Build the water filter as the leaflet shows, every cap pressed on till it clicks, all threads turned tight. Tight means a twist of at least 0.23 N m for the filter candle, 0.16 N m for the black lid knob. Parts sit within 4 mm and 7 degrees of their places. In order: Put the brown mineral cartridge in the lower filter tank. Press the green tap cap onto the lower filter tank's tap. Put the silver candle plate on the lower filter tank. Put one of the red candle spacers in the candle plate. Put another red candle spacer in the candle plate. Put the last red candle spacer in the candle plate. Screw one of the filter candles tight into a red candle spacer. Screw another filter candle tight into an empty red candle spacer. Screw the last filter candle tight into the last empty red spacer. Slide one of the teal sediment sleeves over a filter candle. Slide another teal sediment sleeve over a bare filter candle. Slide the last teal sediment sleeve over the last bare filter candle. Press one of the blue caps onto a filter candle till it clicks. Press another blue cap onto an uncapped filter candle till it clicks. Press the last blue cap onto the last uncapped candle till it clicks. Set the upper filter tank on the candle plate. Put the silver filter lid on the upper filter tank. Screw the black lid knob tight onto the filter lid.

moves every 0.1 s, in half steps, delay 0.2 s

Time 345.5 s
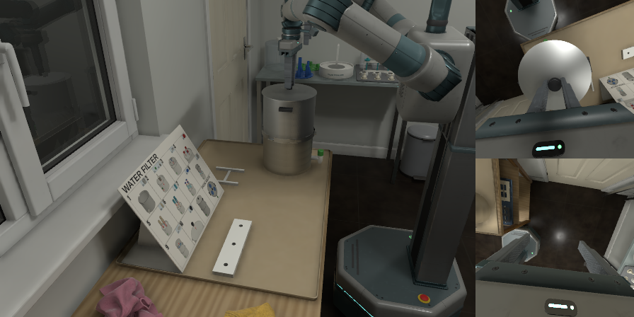C529 R584601726500600500526500596128e664558742 L545614593500600500448500415032e557534509

L502504499500640500500
L502504499500640500500
L502504499500640500500e478544501
L503504498500638500500
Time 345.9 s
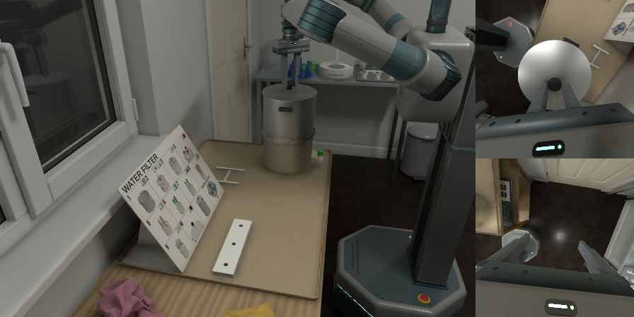C529 R584601726500600500526500596128e664558742 L545614593500600500403500477032e553541508

L503504498500638500500
L503504498500638500500e482542503
L503504498500638500500
L503504498500638500500
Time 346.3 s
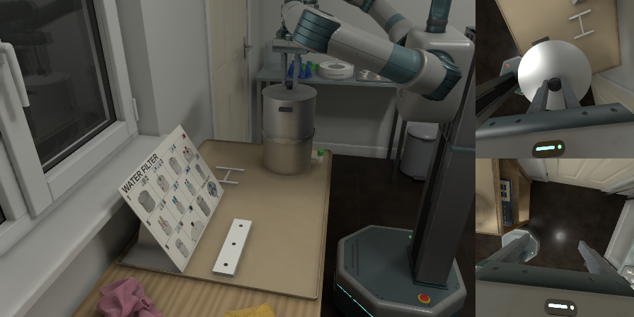C529 R584601726500600500526500596128e664558742 L545614593500600500415500553032e550548508

L503504498500640500500e486536505
L503504498500640500500
L503504498500640500500
L503504498500638500500
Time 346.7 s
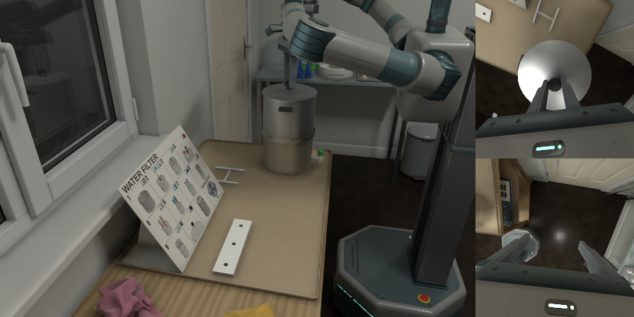C529 R584601726500600500526500596128e664558742 L545614593500600500478500597032e548554508

L502504496500638500500e489532509
L502504496500638500500
L502504496500632500500
L502504496500596500500
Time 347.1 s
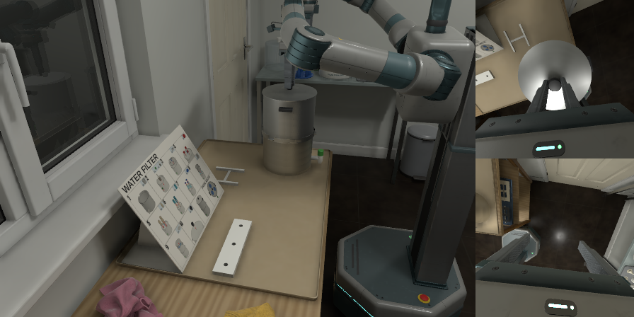C529 R584601726500600500526500596128e664558742 L545614593500600500554500584032e546559508

L502504499
L502504499500520500500
hold
hold
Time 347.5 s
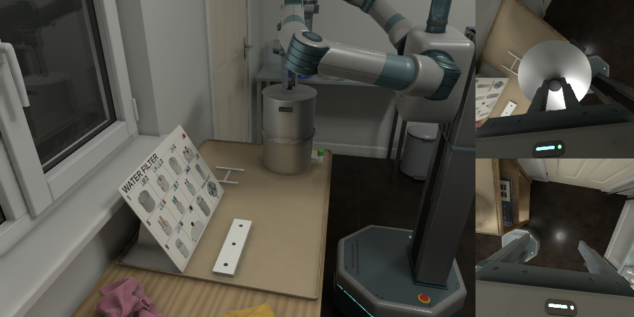C529 R584601726500600500526500596128e664558742 L545614593500600500588500548032e545563509

hold
L500498497500500500500
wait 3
L503498498500500500510
hold
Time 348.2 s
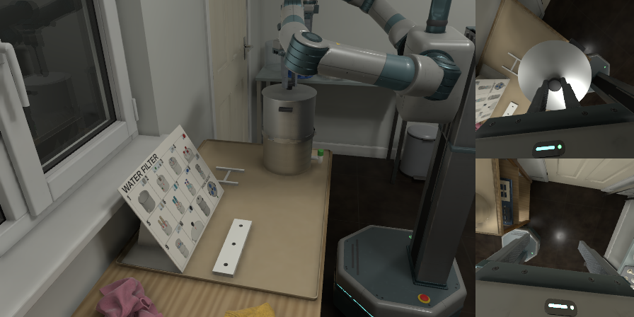C529 R584601726500600500526500596128e664558742 L545614593500600500588500547032e545563509

hold
hold
L502494499
L503484498
L503462498
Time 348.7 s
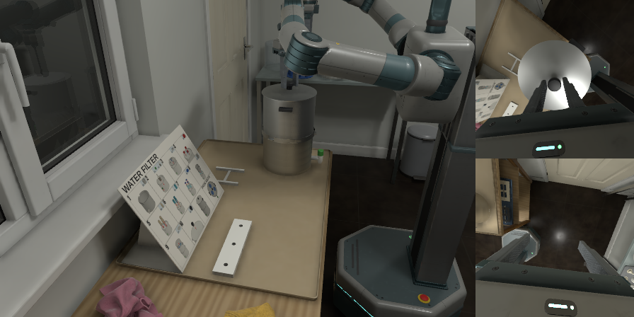C529 R584601726500600500526500596128e664558742 L545614593500600500588500547042e545563509

L502432496
L503412488e517444499
L507410467501498502500e529426475
L511422436501494502540e533436444
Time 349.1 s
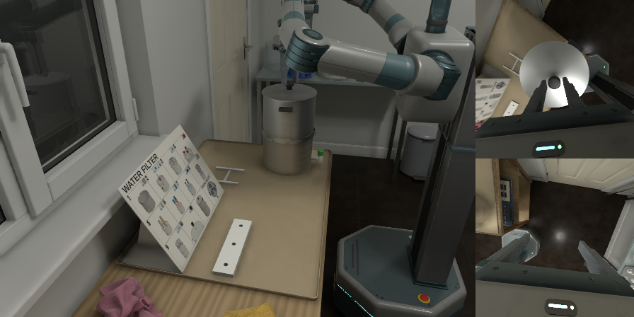C529 R584601726500600500526500596128e664558742 L545609593500600500588500547042e545561510

L516442399500488500540e534460413
L517460374500482500533e535486390
L517474364500480500500e537502384
L518488373500482500500e536512389
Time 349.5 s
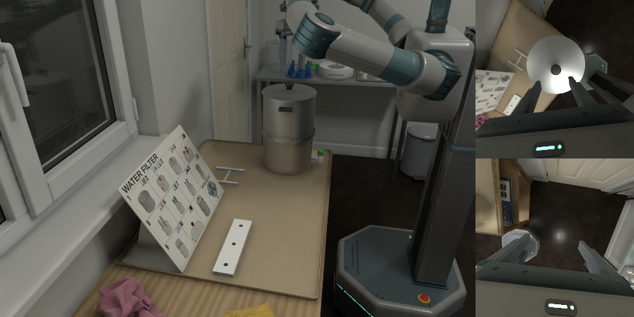C529 R584601726500600500526500596128e664558742 L547596585500600500587500549082e550550502

L517506394499486498500e531520409
L515520421499490498500
L510526450
L505522474
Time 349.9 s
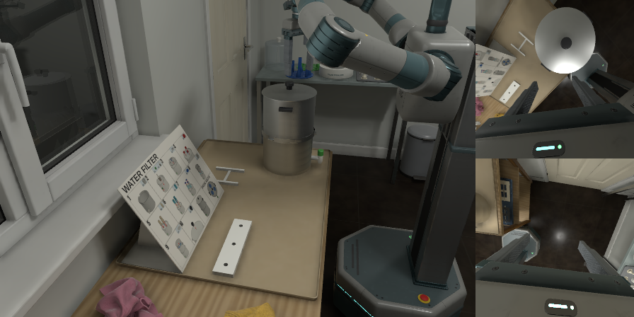C529 R584601726500600500526500596128e664558742 L549593564499600501581500558090e557551483

L503514490
L502506496
hold
hold
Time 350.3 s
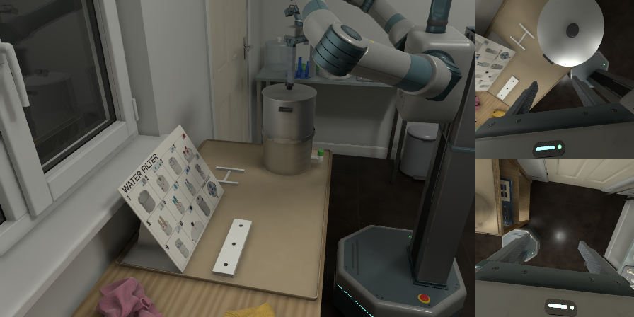C529 R584601726500600500526500596128e664558742 L550597558500600500580500560090e558554477

hold
hold
hold
hold
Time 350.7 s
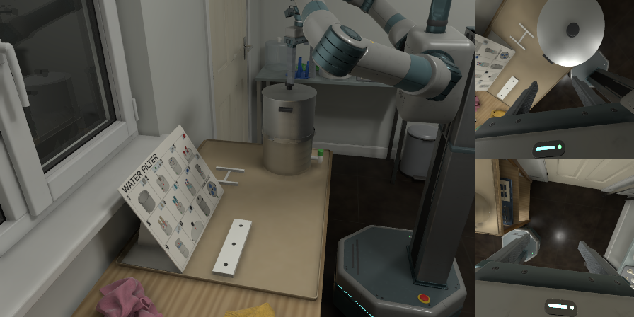C529 R584601726500600500526500596128e664558742 L550597558500600500580500560090e558554477

hold
hold
hold
hold
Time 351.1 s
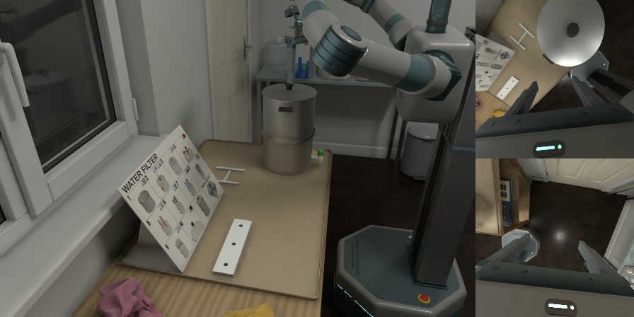C529 R584601726500600500526500596128e664558742 L550597558500600500580500560090e558554477

done
